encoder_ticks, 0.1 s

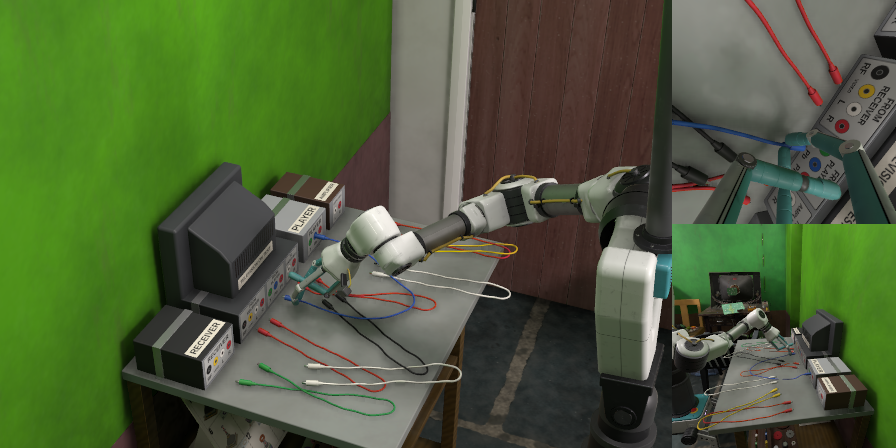R joints 60 33 -72 104 28 -78 66, 728 -101 28, 60 1 -80, 80 2 60, 34, tips 0 53 154, 8 3 200, -8 5 200. Torso joints 292. Base. Camera -83 1517 1454, 34 -76 -56, -92 -40 -1
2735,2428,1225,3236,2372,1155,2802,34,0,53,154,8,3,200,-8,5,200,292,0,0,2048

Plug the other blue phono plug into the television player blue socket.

2755,2431,1242,3236,2414,1123,2791,19,0,53,154,-4,1,196,4,3,196,292,0,0,2048
